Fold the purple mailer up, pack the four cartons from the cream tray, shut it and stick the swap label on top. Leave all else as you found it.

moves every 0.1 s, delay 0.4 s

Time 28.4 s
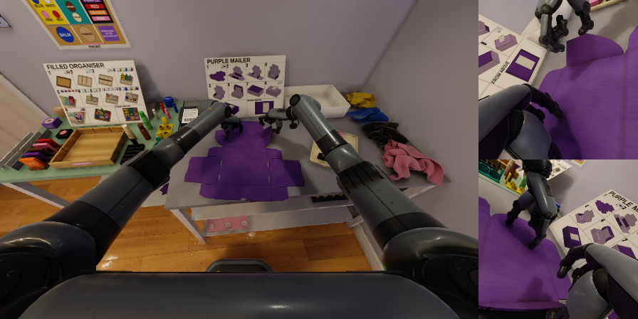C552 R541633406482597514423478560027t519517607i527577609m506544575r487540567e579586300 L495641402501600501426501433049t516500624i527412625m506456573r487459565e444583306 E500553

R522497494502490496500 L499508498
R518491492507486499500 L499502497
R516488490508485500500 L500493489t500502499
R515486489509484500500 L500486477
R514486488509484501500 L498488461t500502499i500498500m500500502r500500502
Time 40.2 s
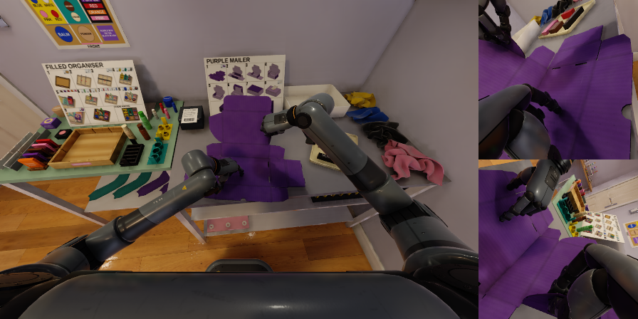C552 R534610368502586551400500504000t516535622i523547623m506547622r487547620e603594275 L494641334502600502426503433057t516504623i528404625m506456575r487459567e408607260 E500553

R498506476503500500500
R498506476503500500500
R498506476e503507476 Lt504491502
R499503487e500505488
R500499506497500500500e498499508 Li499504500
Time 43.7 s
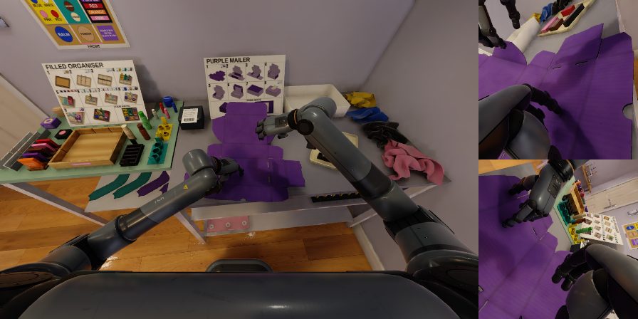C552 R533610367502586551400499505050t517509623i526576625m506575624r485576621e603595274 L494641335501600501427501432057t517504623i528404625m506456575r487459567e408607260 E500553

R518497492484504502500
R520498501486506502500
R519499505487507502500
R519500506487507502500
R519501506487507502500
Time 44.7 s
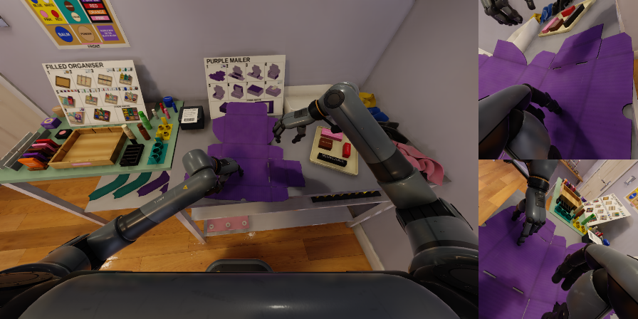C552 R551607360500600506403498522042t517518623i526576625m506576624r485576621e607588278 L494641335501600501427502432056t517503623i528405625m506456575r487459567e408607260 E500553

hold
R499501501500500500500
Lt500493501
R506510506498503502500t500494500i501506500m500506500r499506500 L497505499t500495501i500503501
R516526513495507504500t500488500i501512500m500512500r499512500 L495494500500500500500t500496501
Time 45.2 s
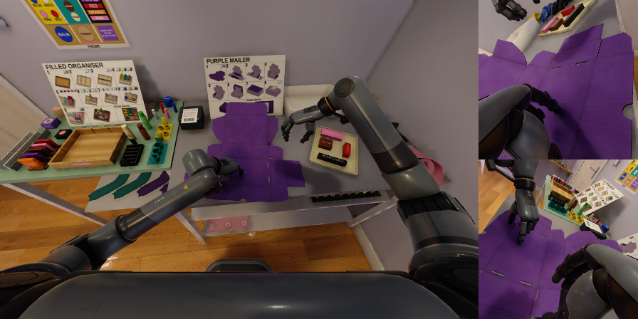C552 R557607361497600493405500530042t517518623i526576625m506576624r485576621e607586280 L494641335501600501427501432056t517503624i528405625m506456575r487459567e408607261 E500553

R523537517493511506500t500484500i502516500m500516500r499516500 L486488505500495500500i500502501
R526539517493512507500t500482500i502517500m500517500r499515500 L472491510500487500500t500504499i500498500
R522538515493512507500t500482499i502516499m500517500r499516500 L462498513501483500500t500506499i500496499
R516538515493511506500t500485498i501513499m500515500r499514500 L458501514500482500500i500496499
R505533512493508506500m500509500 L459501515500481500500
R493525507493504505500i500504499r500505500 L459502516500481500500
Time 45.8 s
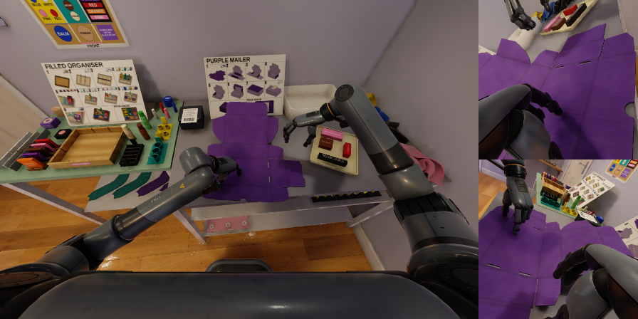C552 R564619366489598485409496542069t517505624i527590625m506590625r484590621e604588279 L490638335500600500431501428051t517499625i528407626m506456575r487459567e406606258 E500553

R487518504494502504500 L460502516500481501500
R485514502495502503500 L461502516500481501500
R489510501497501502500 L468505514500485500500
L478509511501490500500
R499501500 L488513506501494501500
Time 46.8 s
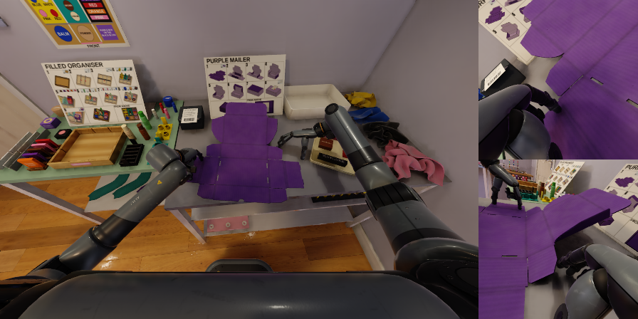C552 R563639372471591471418493557096t516487622i529606623m506607625r482607621e594590287 L454642350501600501481502402061t517506624i528403625m506456575r487459567e403606249 E500553

R499501502
Lt500496501
L498516498t500495501i500499500
R499501503
Lt500495501i500498500
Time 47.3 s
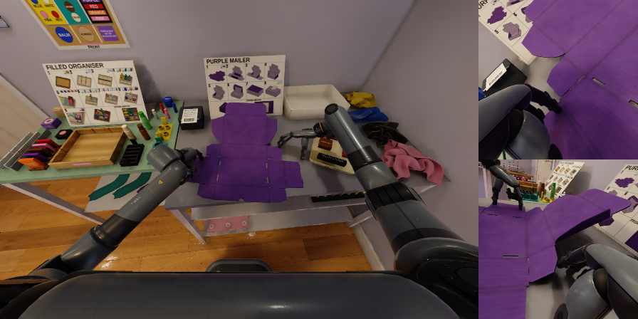C552 R563639372471591471418492557096t516487622i529607623m506607625r482607621e594591288 L454642351501600502481502402061t517508623i528403625m506456575r487459567e403607249 E500553

Lt500494501
Lt500494502
hold
Lt500494502
Lt500494501
Lt500494501
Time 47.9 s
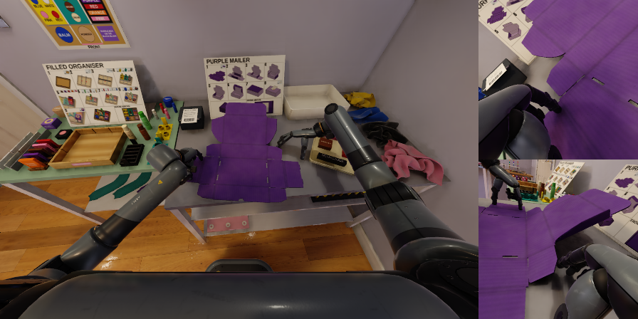C552 R563639373471591471418492557096t516487622i529607623m506607625r482607621e594590288 L454642351501600502481502402061t517507623i528402625m506456575r487459567e403606250 E500553

R496501502 Li500504501r500500499
R487501502499501500500 Lt500489502i499510501m500500497r500500497
R479501502499502500500 Lt500485502i499514501
R476500501 Lm500500497r500500497
R477497500499500501500 Lt500486502i499511501m500500497r500500497
R480494498497499502500 Lt500489502i499508501m500500497r500500497
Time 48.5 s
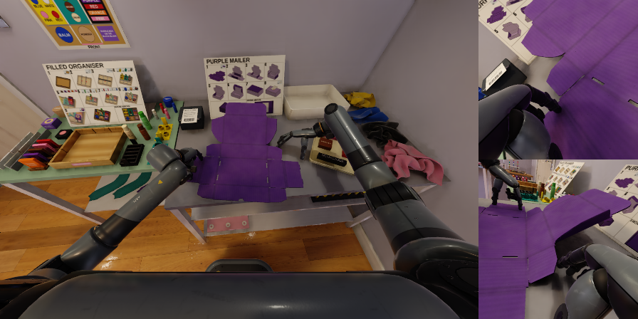C552 R562639373471591471418492557096t516487622i529606623m506607625r482607621e593591288 L454642351501600502481502402060t517506624i528403625m506456575r487459567e403606250 E500553

R483490496495499503500 Lt500491501i499506501m500500497r500500497
R486486494494498503500 Lt501493501i500504501m500500497r500500497
R489482494493496502500 Lt500494501i500503501r500499498
R489474496492494499500 Li500502500m500500499r500499500
R490470495495492496500 Lt500495501i500501500m500500502r500500502
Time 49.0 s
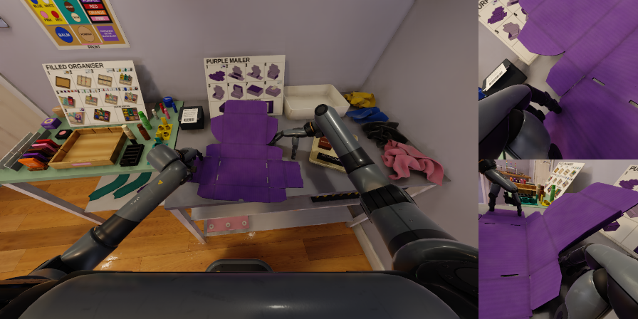C552 R550637371469589468419493558096t516487622i529606623m506607625r482607621e591593287 L454642351501600502481502402061t516507623i528404625m506456569r487459562e403607249 E500553

R491472488502492495500 Lm500500503r500501503
R492479480508494494500 Lt500496501m500500503r500501503
R492488474511497493500i500499500 Lm500500503
R491498471511498494500 L498516498r500500502
R490508471510498495500 Lm500500502
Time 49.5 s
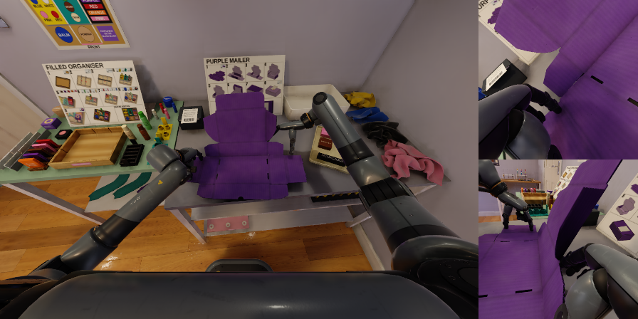C552 R545623367474586457414499551096t516487622i529606623m506607625r482607621e593590290 L454642351501600502481502402061t516508623i528404625m506456568r487459561e403606249 E500553

R490517474508496495500 Li500500501
R494523481505493495500i500498500 Lr500500501
R499526487504492496500i500497501 Lm500500501
R501526491503493496500i500495501 Lt501494501i500503500
R502524492501495497500i499493503 Lt501489502i500507500m500500499r500500499
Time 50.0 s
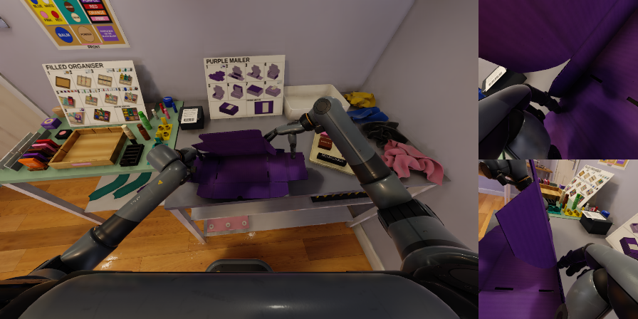C552 R541621352486596475411500546096t516487622i529606623m506607625r482607621e602596274 L454642351501600502481502402061t516508623i528404625m506456572r487460564e403606249 E500553

R502523493i499491503 Lt501484503i499513501m500500497r500500497
R501523493i499488504 Lt501485502i499512501
R500521494i499486503 Lt501489502i499508501m500500497r500500497
Ri498485504 Lt501492502i500506501m500500497r500500497
Ri498483504m500498501 Lt501493502i500504501m500500497
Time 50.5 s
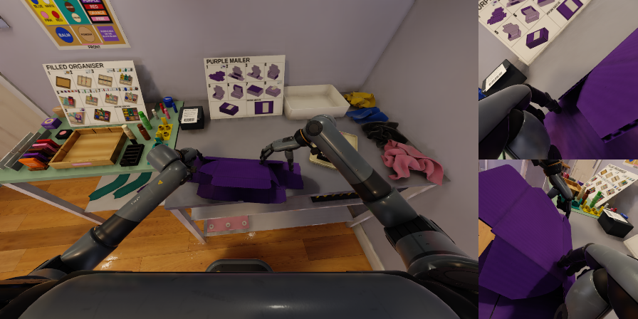C552 R541631346493598481407500537096t516487622i529608622m506608624r482607621e603598269 L454642351501600502481502402061t516507623i528403625m506456572r487460564e403607250 E500553

Ri498482505 Lt501494501i500503501r500499499
R500517497m500498502 Lt501495501i500502501m500499500r500499501
Lt501494501i500503501m500500501
Lt501491502i499507501
R501518497 Lt501487502i499510501m500500498r500500498
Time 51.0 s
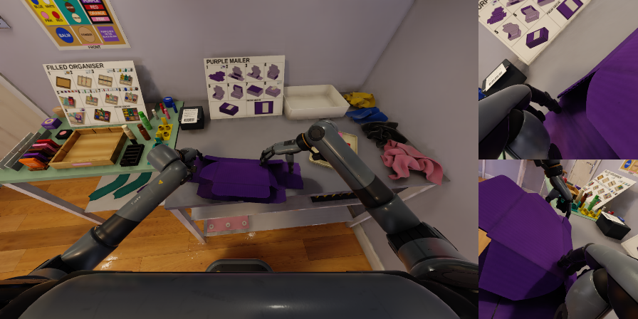C552 R541632345489598483407497538096t516487622i529608622m506608623r482607621e603599267 L454642351501600502481502402060t516507624i528404625m506456567r487459560e403607250 E500553

R501522496 Lt501485502i499513501m500500497
R501523495 Lr500499497
R502522496 Lt501486502i499512501m500499498
R501522496m500499502 Lt501488502i499509501m500499498
Lt501491502i500506501
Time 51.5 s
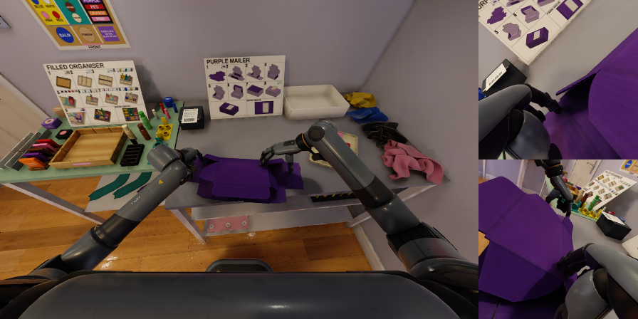C552 R541633345489598483407496537096t516487622i529606623m506607624r482607621e603599267 L454642351501600502481502402060t516506623i528404625m506456567r487458559e403607250 E500553

Rm500499503 Lt501493502i500504501
Lt501494501i500503500m500501502r500500501
Lm500501503r500501502
Rm500498502 Lt501491501i500506501
Lm500499500r500501500
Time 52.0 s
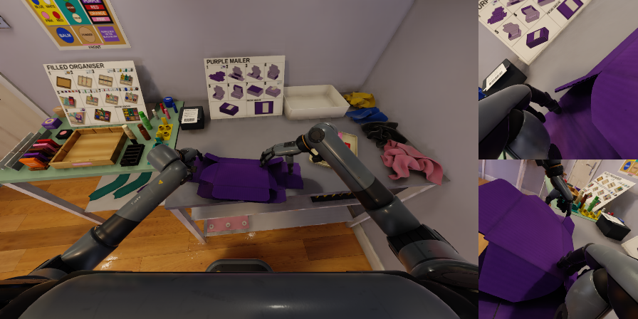C552 R541633345488598484407495538096t517487622i529606623m506607624r482607621e603600266 L454642351501600502481502402060t516506624i528405625m506455564r486458557e403607250 E500553

Lt501493501i500504501m500500499r500500499
Rm500497502 Lt501495501i500503500m500500501r500499500
Li500502500m500501502r500500502
R501519498 Lt501496501i500501500m500500503r500501503
Rm500497502 Lt501497501m500500503r500501503
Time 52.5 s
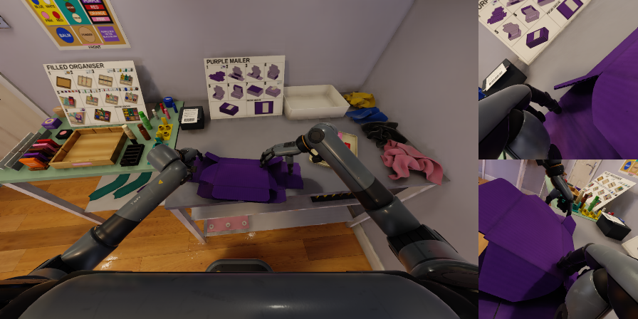C552 R541634345489598484407495538096t517487622i529606623m506608625r482607621e603600266 L454642351501600502481502402060t516506623i528404625m506455566r487459559e403607250 E500553

Li500500501m500500503r500501503
R501518498 Lm500500503
R501518498495498493500m500496502 Lr500500502
Lt501496501i500501500m500500502
Lt501492501i500505500m500501500
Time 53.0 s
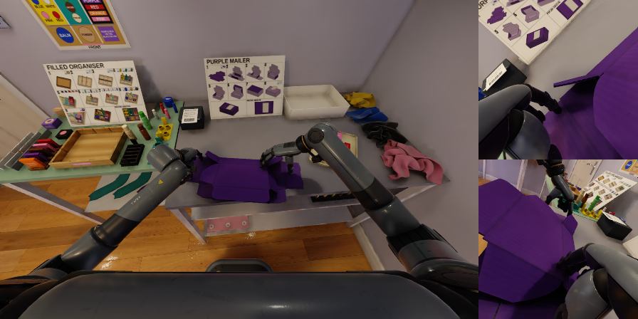C552 R541634345489598484407496537096t517487622i529605624m506608625r482607621e603600266 L454642351501600502481502402060t516506623i528404625m506456569r487459561e403607250 E500553

Lt501486502i499511501m500500498r500500498
Lt501483502i499513501m500500497r500500497
Lt501487502i499510501m500500497
R502517498 Lt501490502i500507501m500500497r500500497
Lt501492502i500505501m500500497
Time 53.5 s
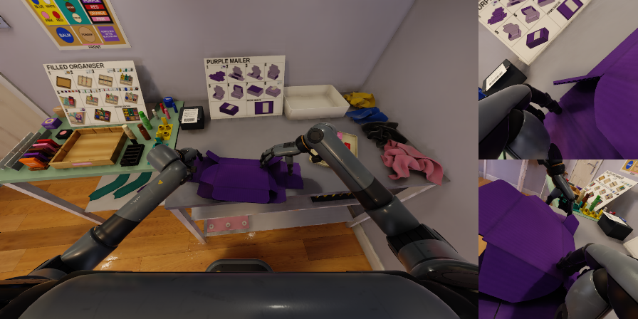C552 R541634345489598484407496537096t517487622i529604624m506608625r482607621e603600266 L454642351501600502481502402059t516506623i528405626m506456572r487459564e403607250 E500553

R502514500 Lt501494501i500502500r500499498
R501507502m500496501 Lt501495501m500499500r500499500
R501500505 Lt501494501i500503500m500500501r500500501
R501494507 Lt501495501i500502500m500500502
R501487510497501497500 Li500501500r500500502
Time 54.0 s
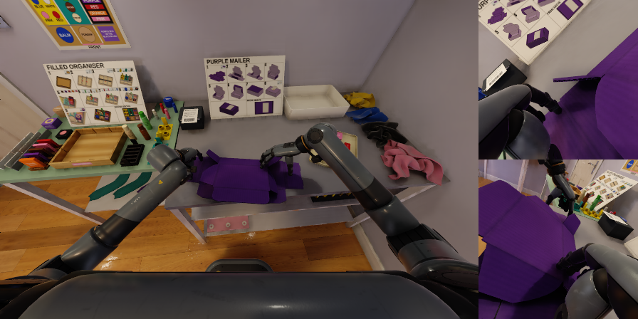C552 R541634345490598483407497537096t517487622i529604624m506608625r482607621e603600267 L454642351501600502481502402059t516506624i528405626m506456567r487459559e403607250 E500553

R499480513496505500500m500502499 Lt501495501i500500501m500500502r500500502
R498477517495508502500i500497500m500503499 Lt501496501m500500502r500500502
R500479521494507503500i500501500 Li500499500m500500503r500501502
R504484526493505504500
R506491528491502505500i501508499 Lt501492501i500503500m500500501r500500501
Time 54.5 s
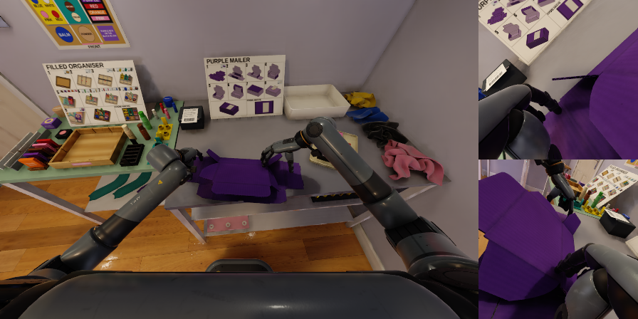C552 R541629347492597479407501538095t517487622i528593627m506604626r482607621e603597271 L454642351501600502481502402060t516507623i528405625m506456568r487459561e403606249 E500553

R506498528491501505500i501511497 L498517498498499501500m500500498r500499499
R505502526491501505500i501511497 Lt501494501i500501500r500499498
R504506521492501504500 Lr500500499
R502509517493502503500 L498516499t501495501i500500501
R501511514495503503500 Lt501496501m500500501r500501501
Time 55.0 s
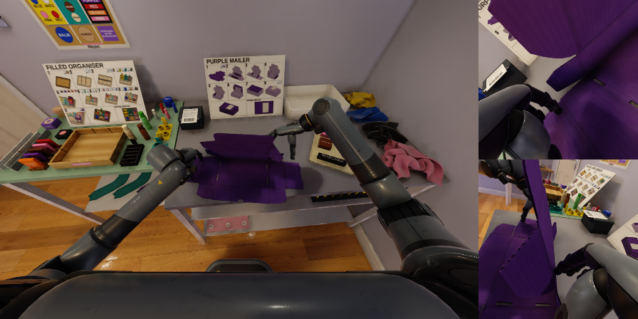C552 R543619358482593467411500546096t517487622i528597626m506607625r482607621e597592284 L454642351501600502481502402060t516507623i528405625m506456571r487459563e403607249 E500553

R502513512497504502500 Li500499500m500500502r500500502
R504515510499504502500 Lr500500502
R505517508501503502500 Lt501495501i500500499
R506519506502504502500
R508522504504505502500 Lt501496501i500499500
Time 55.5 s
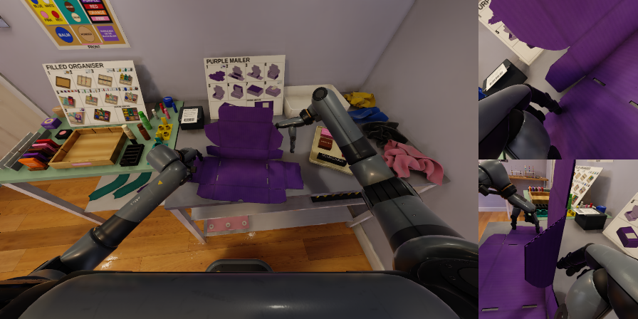C552 R545622367474586457413499550096t517487622i529606624m506607625r482607621e591589291 L454642351501600502481503402060t516507623i528405626m506456570r487459562e403607249 E500553

R513519502506505500500 Lm500500501
R522512501506504497500
R531504502506503496500
R538496503506502496500 Lt501497501m500500501r500500501
R541491502506501496500
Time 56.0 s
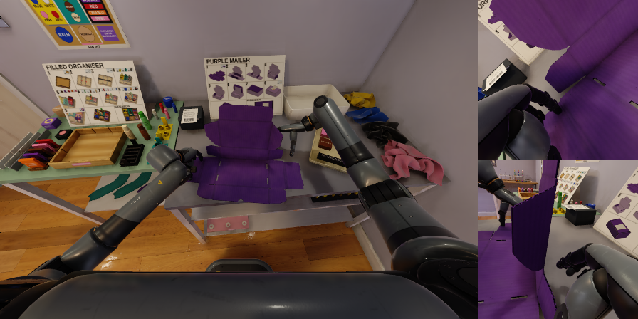C552 R548632369468587462418494556096t516487622i529606624m506607625r482607621e592593287 L454642351501600502481502402060t516507623i528405625m506456571r487459564e403607249 E500553

R540488497506501495500
R532488493505502495500 Li500498500
R520489490504503497500 Lm500500501
R508492492502502498500
R501497497
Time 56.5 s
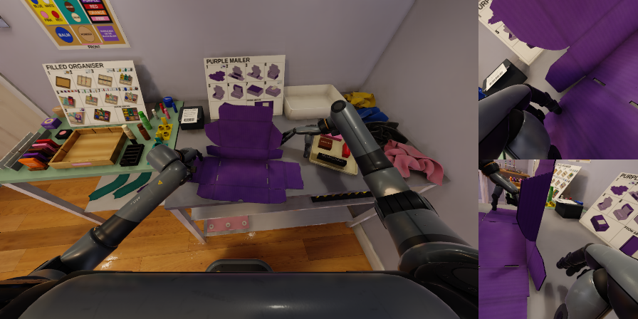C552 R568630369473593475420492559096t516487622i529606624m506607625r482607621e602591280 L454642351501600502481502402060t516507623i528405625m506456573r487459565e403607249 E500553

Lt501496501i500499500
Lt501495501i500501500m500500499
Lm500500498r500500499
Lt501494501i500502500m500500497r500500498
Li500501500
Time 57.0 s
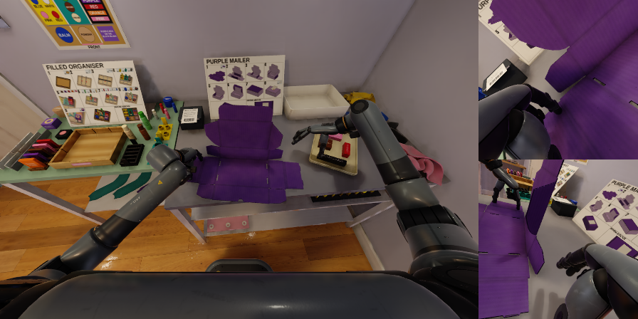C552 R576625365477595481421493561096t516487622i529606624m506607625r482607621e607591274 L454642351501600502481502402060t516507623i528405626m506456573r487459565e403607249 E500553

R500502503 Lt501495501
R500502502 Lt501496501i500499500
R500502502 Lm500500501
Lr500500501
hold
R499502502 Lt501497501m500500501
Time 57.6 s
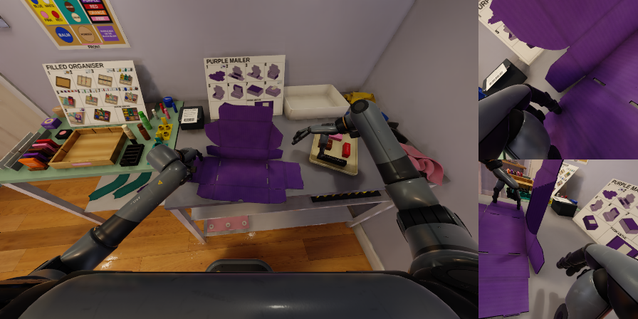C552 R576625365476595481421493561096t516487622i529606624m506607625r482607621e607591274 L454642351501600502481502402060t516507623i528405625m506456570r487459563e403607249 E500553

Lr500500501
Lm500500501
Lm500500501
Li500498500r500500501
R498501503
hold
Lt501496501i500499500
Lt501494501i500502500m500500499r500500499
Lt501492501i500504500m500500497r500500497
R500502502 Lt501491502
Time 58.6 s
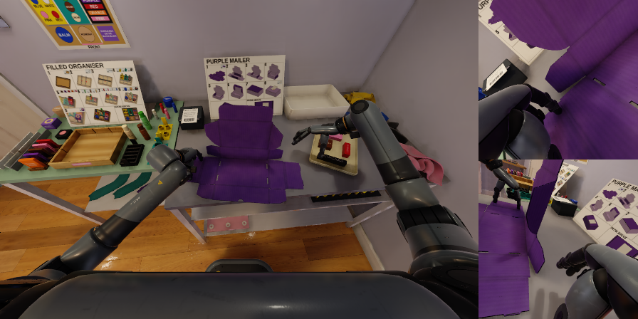C552 R576626365476595481421493561096t516487622i529606624m506607625r482607621e606591275 L454642351501600502481502402060t516507623i528405626m506456573r487459565e403607249 E500553

Lt501493502i500503501m500500497r500500497
R499501502 Lt501494502i500501501m500500498
Lt501495501
Lm500500501
Lt501492501i500503500r500500501
Lt501487502i499508501m500500499r500499500
Lt501484503i499511501m500500497r500499498
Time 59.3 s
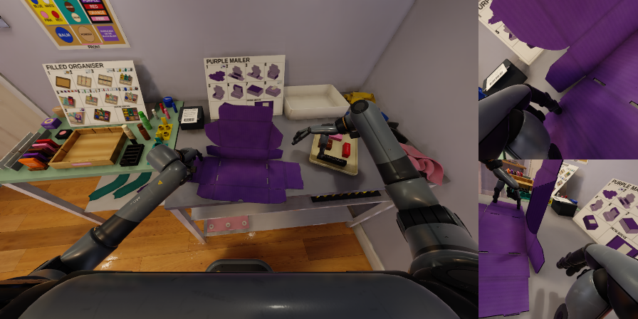C552 R576626365476595481421493561096t516487622i529606624m506607625r482607621e606591274 L454642351501600502481502402059t516507623i528405626m506456569r487459561e403607249 E500553

Lt501487502i499508501
R500502502 Lt501489502i500506501m500500497r500499497
R499502502 Lm500500497
Lm500499498r500499498
Lm500499498
hold
